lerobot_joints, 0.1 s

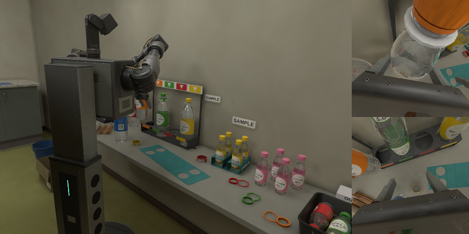R joints 119 -9 -122 109 -68 0 51, 503 -50 267, 38 -21 -90, -47 -88 0, 80. L joints 104 30 -117 91 -22 4 -77, 680 86 310, 42 -61 -67, -82 -57 1, 93. Torso joints 778. Base. Camera -902 -776 629, 91 33 -27, 35 -94 4
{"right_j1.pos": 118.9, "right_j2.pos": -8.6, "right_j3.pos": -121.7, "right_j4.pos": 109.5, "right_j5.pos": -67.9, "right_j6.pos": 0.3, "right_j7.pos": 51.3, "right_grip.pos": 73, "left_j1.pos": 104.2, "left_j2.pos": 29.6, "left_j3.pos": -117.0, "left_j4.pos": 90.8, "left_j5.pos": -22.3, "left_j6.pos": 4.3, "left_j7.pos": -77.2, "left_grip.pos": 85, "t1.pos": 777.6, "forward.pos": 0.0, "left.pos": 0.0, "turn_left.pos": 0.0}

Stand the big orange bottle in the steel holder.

{"right_j1.pos": 113.0, "right_j2.pos": -13.4, "right_j3.pos": -124.7, "right_j4.pos": 117.6, "right_j5.pos": -66.7, "right_j6.pos": -14.8, "right_j7.pos": 51.7, "right_grip.pos": 73, "left_j1.pos": 102.6, "left_j2.pos": 22.9, "left_j3.pos": -115.4, "left_j4.pos": 86.2, "left_j5.pos": -23.6, "left_j6.pos": 0.6, "left_j7.pos": -73.3, "left_grip.pos": 72, "t1.pos": 778.0, "forward.pos": 0.0, "left.pos": 0.0, "turn_left.pos": 0.0}
